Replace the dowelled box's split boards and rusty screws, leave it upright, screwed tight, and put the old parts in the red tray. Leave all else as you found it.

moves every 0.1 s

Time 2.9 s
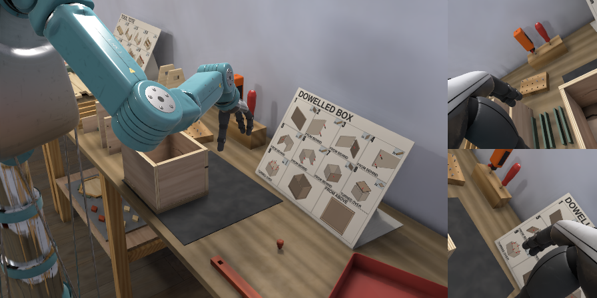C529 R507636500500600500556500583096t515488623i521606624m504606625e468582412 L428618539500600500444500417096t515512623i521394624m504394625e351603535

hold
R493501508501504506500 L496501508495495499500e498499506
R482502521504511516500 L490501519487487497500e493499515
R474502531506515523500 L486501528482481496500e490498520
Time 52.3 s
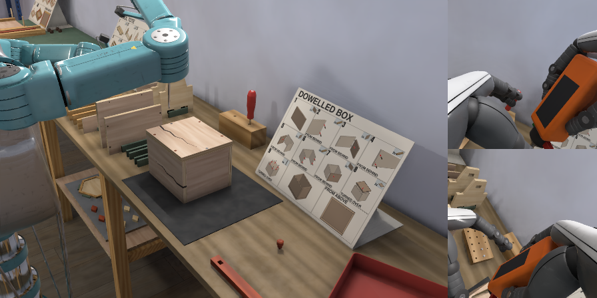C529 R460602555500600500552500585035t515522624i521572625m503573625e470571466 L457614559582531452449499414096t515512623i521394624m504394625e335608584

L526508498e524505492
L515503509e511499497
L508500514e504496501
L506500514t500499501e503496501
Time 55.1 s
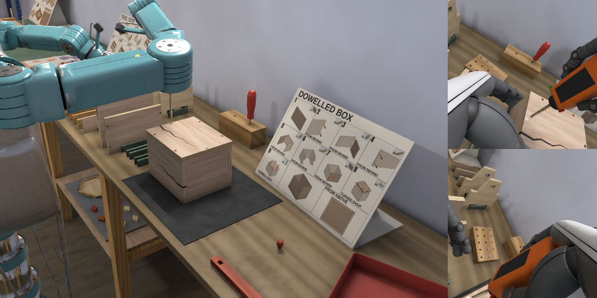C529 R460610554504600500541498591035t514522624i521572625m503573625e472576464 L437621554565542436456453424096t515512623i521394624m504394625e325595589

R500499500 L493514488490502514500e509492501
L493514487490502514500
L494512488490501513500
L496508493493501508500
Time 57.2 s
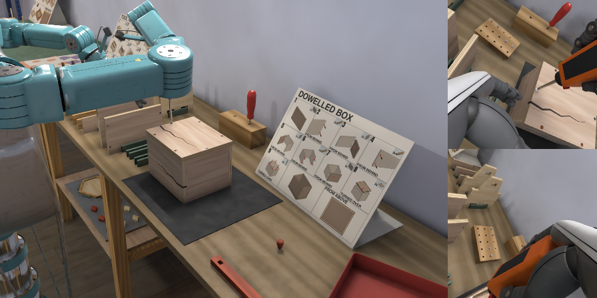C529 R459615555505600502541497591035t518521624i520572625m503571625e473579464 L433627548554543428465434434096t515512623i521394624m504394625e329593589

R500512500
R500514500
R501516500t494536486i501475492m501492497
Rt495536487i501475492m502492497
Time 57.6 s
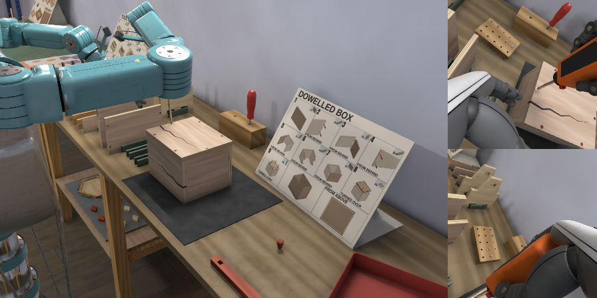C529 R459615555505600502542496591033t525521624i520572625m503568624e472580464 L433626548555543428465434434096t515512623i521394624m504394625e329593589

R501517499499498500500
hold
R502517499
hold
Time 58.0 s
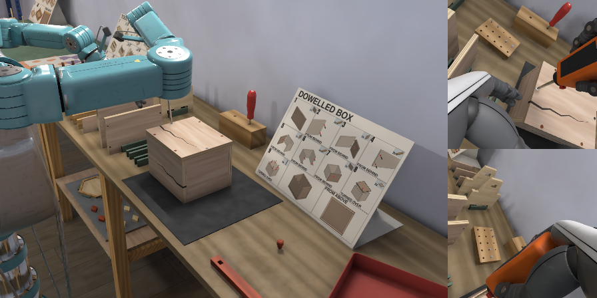C529 R459615555505600503541496591033t525521624i520572625m504568624e473580464 L433626548555543428465434434096t515512623i521394624m504394625e329593589

R503518499
hold
hold
hold
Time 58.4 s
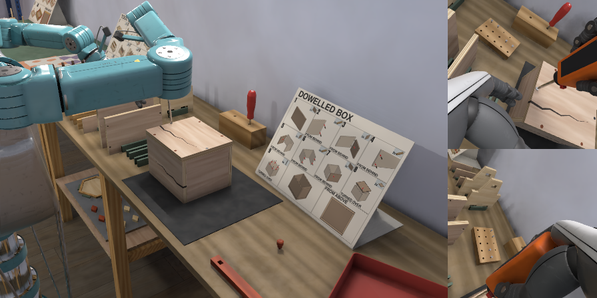C529 R459615555505600503541496591033t525521624i520572625m504568624e473580463 L433626548555543428465434434096t515512623i521394624m504394625e329593589

hold
R503518499
hold
hold
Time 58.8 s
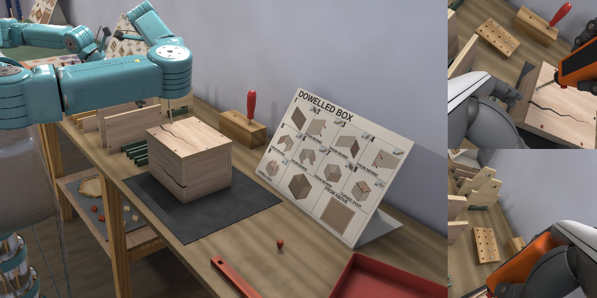C529 R459614555505600503541496591033t525521624i520572625m504568624e473579463 L433626548555543428465434434096t515512623i521394624m504394625e329593589

hold
hold
R503519499
hold
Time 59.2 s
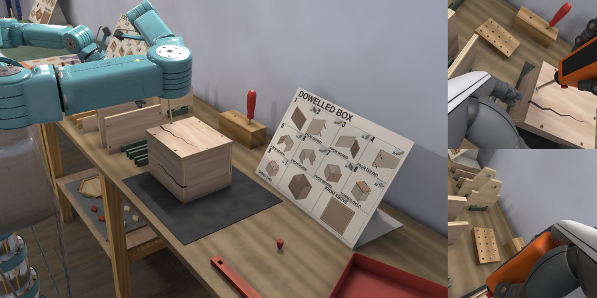C529 R459614555505600503541496591033t525521624i520572625m504568624e473579463 L433626548555543428465434434096t515512623i521394624m504394625e329593589

R503519499
hold
hold
R503519499
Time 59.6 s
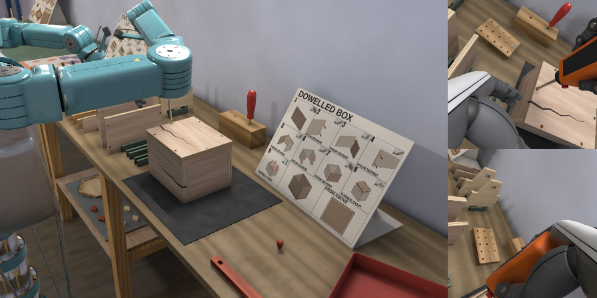C529 R459614555505600503541496591033t525521624i520572625m504568624e473579463 L433626548555543428465434434096t515512623i521394624m504394625e329593589

hold
hold
hold
R503519499
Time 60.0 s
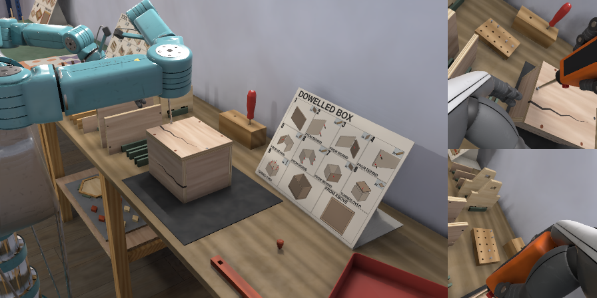C529 R459613555505600503541495591033t525521624i520572625m504568624e473579463 L433626548555543428465434434096t515512623i521394624m504394625e329593589

hold
hold
hold
R503520499
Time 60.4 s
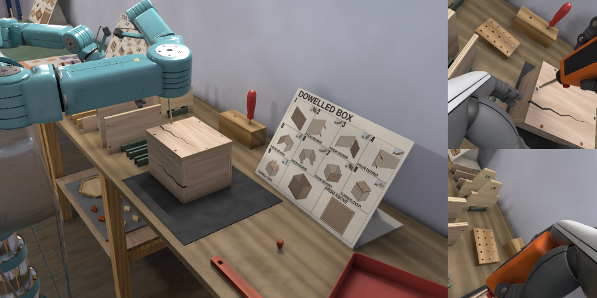C529 R459613555505600503540495591033t525521624i520572625m504568624e473579463 L433626548555543428465434434096t515512623i521394624m504394625e329593589

R503520500
R503520500
R503520499
R503520499
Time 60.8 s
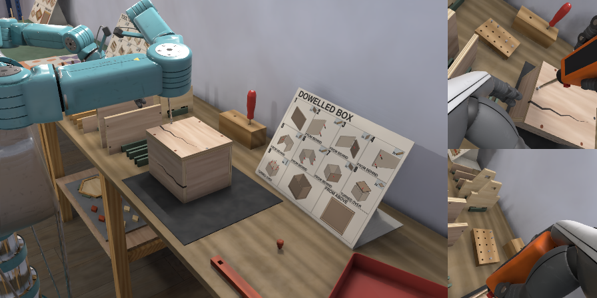C529 R459612555505600503540496591033t525521624i520572625m504569624e472579464 L433626548555543428465434434096t515512623i521394624m504394625e329593589

R503519499
hold
hold
R503520499
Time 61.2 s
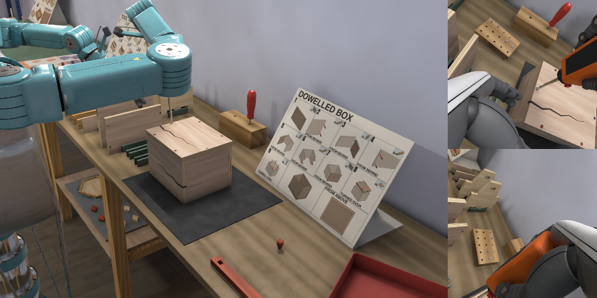C529 R459612555505600503540495591034t525521624i520572625m504569624e472578464 L433626548555543428465434434096t515512623i521394624m504394625e329593589

hold
hold
hold
hold
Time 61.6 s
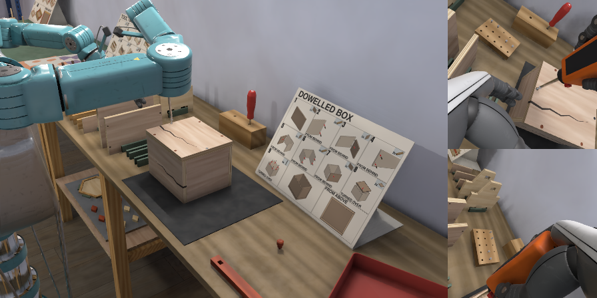C529 R458612555505600503540495591034t524521624i520572625m504569624e472578464 L433626548555543428465434434096t515512623i521394624m504394625e329593589

hold
hold
R502511499499500500500
R501504498500500500500
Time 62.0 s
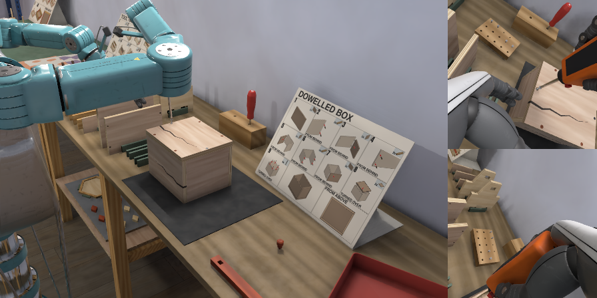C529 R458612555505600503540495591034t524521624i520572625m504569624e473578464 L433627548554543428465434434096t515512623i521394624m504394625e329593589

R501501499
R501499499
R500496500
R500492500
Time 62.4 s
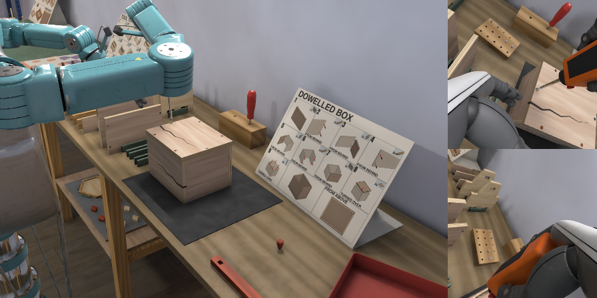C529 R459611554504600503540496591035t521521624i521572625m505571625e473578463 L433627548554543428465434434096t515512623i521394624m504394625e329593589

R500488500
R500486500t501536486
R499485500
R499486500
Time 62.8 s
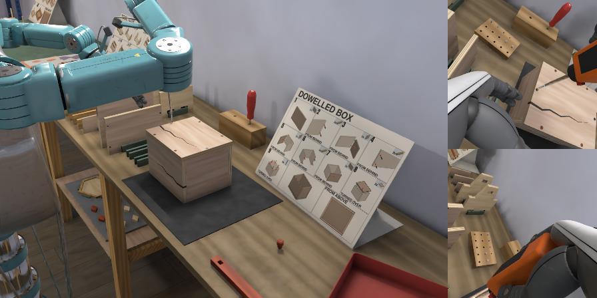C529 R458605554505600503540495591035t520521624i521572625m505571625e472575464 L433626548554543428465434434096t515512623i521394624m504394625e329593589

R500491500
Rt502536486m500489496
hold
hold
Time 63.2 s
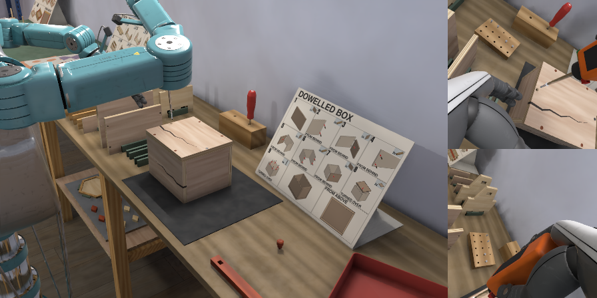C529 R459604554505600503540495591035t521521624i521572625m504571624e472574464 L433627549554543428465434434096t515512623i521394624m504394625e329593589

hold
Rt502536486
hold
hold
R516493488500501500500
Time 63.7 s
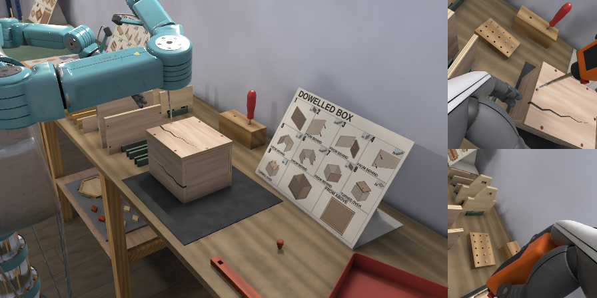C529 R459604554505600503540495591034t522521624i521572625m504570624e472574464 L433627548554543428465434434096t515512623i521394624m504394625e329593589

R533486475500503501500
R543484468501504501500e515496466
R543487467500504501500e513495465
R543492468500504501500t502536486e511498466
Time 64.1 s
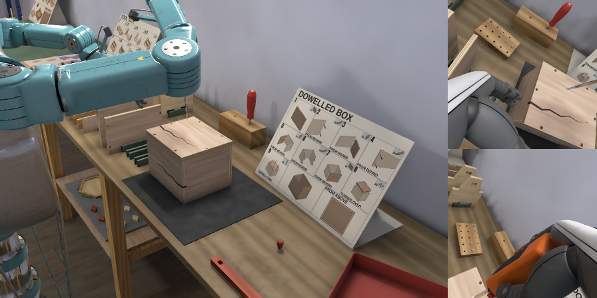C529 R474599543504600503545495589034t523522624i521572625m504570624e478573451 L433627548554543428465434434096t515512623i521394624m504394625e329593589

R543495469500505501500e509501468
R544498468500505501500e507502470 L500500500
R544500467499504501500
R543502467499504501500
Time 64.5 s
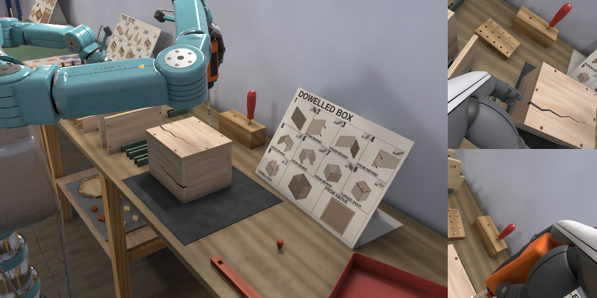C529 R492598529502600503550496586034t524522624i521572625m504570624e481574438 L433626549554543428465434434096t515512623i521394624m504394625e329592589

R542507468500504501500
R541514470500504500500 L500500500
R538522472500504500500 L500500500500499501500
R536527473500504501500
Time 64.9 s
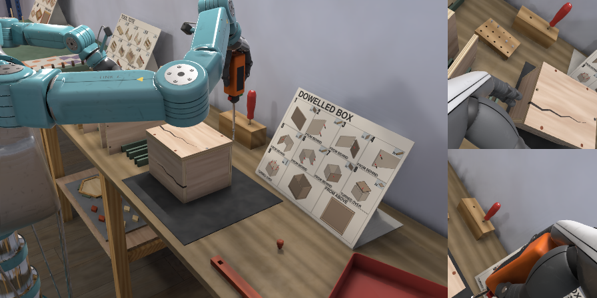C529 R510604516501600503555497583034t524522624i521572625m504570624e482579427 L433627549555543428466434434096t515512623i521394624m504394625e329592589

R535530474500504501500
R535531474500504500500
R535530474500504500500e499509485 L500499500
R535530474500503501500e499508488
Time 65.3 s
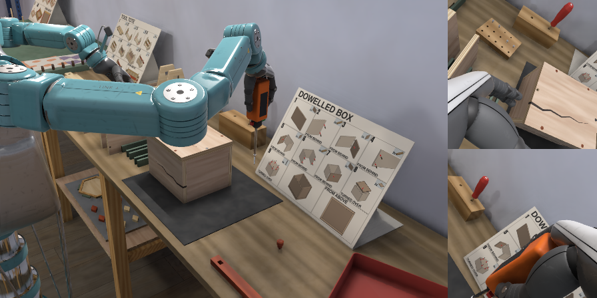C529 R524617505500600503560498580034t524522624i521572625m504570624e481584419 L433626549555544429466434433096t515512623i521394624m504394625e329592589

R533528476500503501500e499508492
R521518484
hold
hold
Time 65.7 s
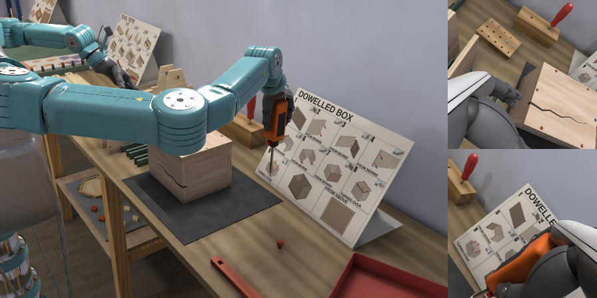C529 R534625498499600503562498578034t525522624i521572625m504570624e481586417 L433626548555544429466434433096t515512623i521394624m504394625e329592589

hold
hold
B502503504
B506512514
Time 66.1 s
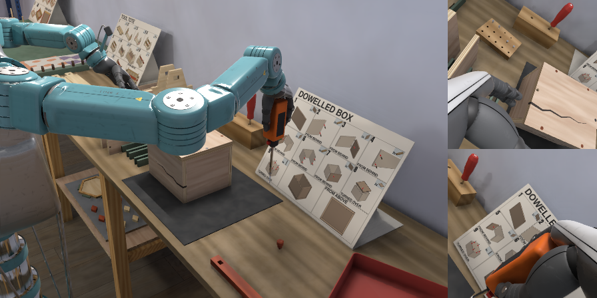C529 R533625499499600503562498579034t525522624i521572625m504570624e481586418 L433626549555544429466434433096t515512623i521394624m504394625e329592589

B512524528
L498501504500500500500 B518537542
B522546554
B525552561
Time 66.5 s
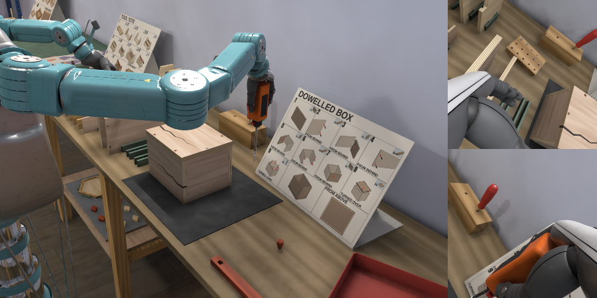C529 R523625535499600503552498585034t525522624i521572625m504570624e480586448 L417626573563544436475434429096t515512623i521394624m504394625e309592601

B526554563
B525553561
B522549556
B519541548
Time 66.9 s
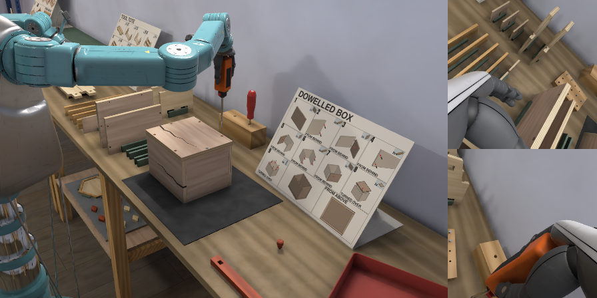C529 R497625590499600502535498594034t525522624i521572625m504570624e472586496 L387627607574544449488434426096t515512623i521394624m504394625e275592613

B515530536
B509517522
hold
hold
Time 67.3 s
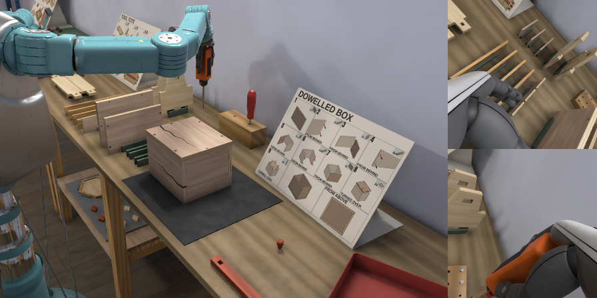C529 R484625609499600502528499596034t525522624i521572625m504570624e466586514 L372627618577544454494434426096t515512623i521394624m504394625e261592616

hold
hold
hold
hold
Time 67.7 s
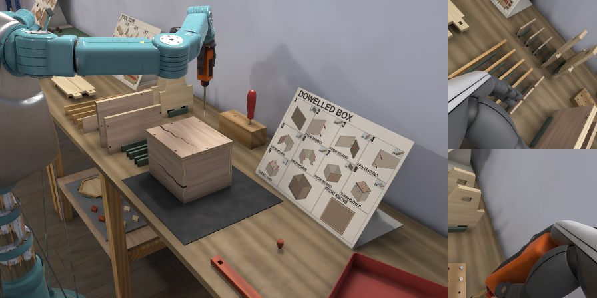C529 R485625608499600502528498596034t525522624i521572625m504570624e467586513 L373626617577544454494434425096t515512623i521394624m504394625e262592616

hold
R499514499
R498528500500501500500
R498526500
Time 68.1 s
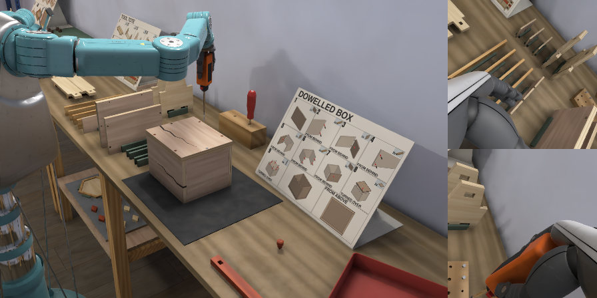C529 R484631608499600502529498596034t525522624i521572625m504570624e467588513 L373626617577544454494434425096t515512623i521394624m504394625e262592616

R499513500
R500505499
R500502499
hold
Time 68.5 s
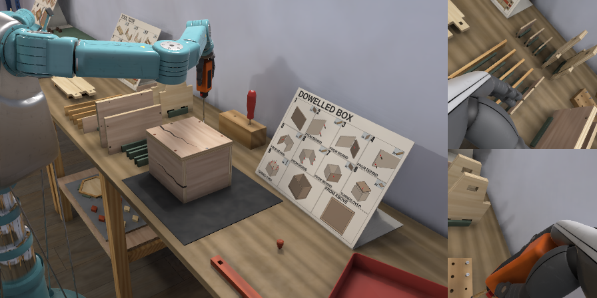C529 R484635608499600502529498596034t525522624i521572625m504570624e466590512 L373626617577544454494434425096t515512623i521394624m504394625e262592616

hold
R500499500
hold
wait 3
R500498499
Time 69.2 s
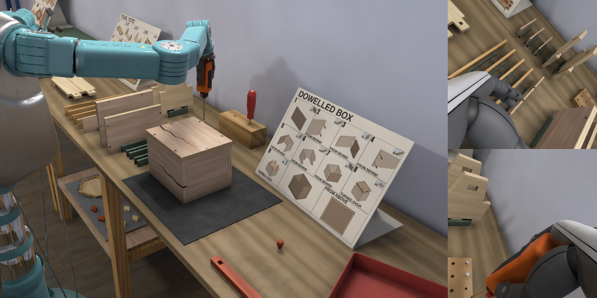C529 R484636608499600502529498596034t525522624i521572625m504570624e466590512 L373626617577544454494434425096t515512623i521394624m504394625e262592616

hold
hold
hold
R500503500499500499500
R501507500
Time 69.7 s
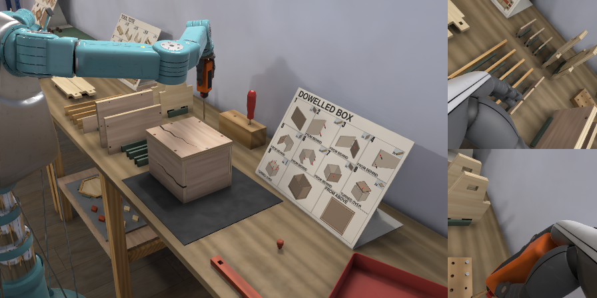C529 R485636608499600502529498596034t525522624i521572625m504570624e466590512 L373626617577544454494434425096t515512623i521394624m504394625e262592616

R500509500499500499500
R500508500
R499509500
R500510500
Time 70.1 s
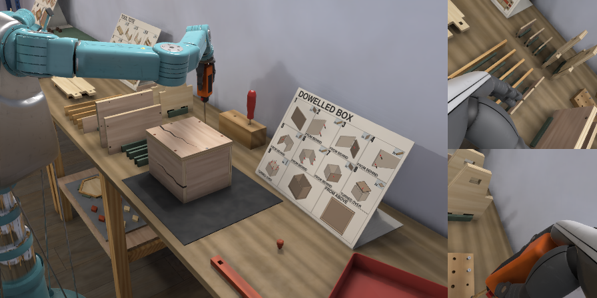C529 R485640608500600501529499596034t525522624i521572625m504570624e466592513 L373626617577544454494434425096t515512623i521394624m504394625e262592616

R500510500
R501508499
R505505496503500504500
R511502492506500508500t499536487i499475492m500489496
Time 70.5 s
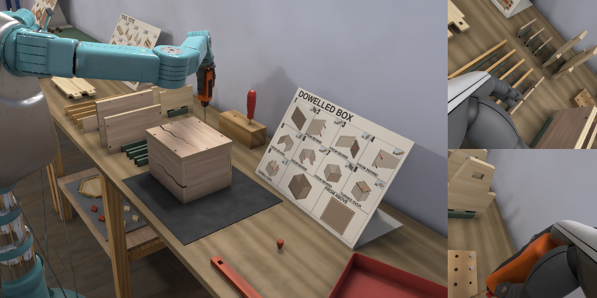C529 R485644607498600503529498596034t525522624i521572625m504570624e466593512 L373626617577544454494434425096t515512623i521394624m504394625e262592616

R516501489507500511500
R517501489507500512500
R517503489508500512500
R516503489508500511500
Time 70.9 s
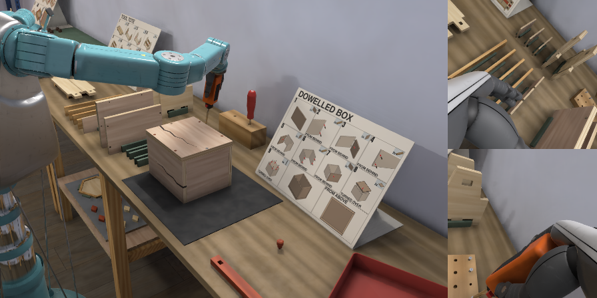C529 R492645603481597513530493595034t525522624i519572625m504569624e466596508 L373626617577544454494434425096t515512623i521394624m504394625e262592616

R510502493
hold
hold
R500498500500501500500
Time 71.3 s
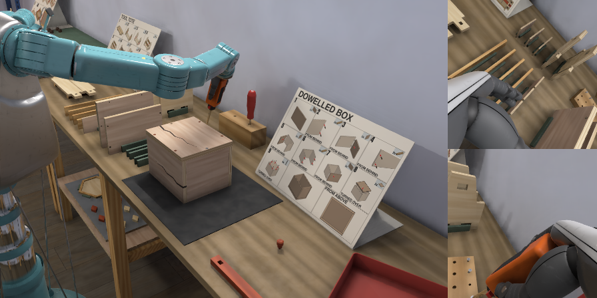C529 R494646602476596517530490595034t525522624i519572625m504569624e466597507 L373626617577544454494434425096t515512623i521394624m504394625e262592616

hold
R500499499
hold
hold
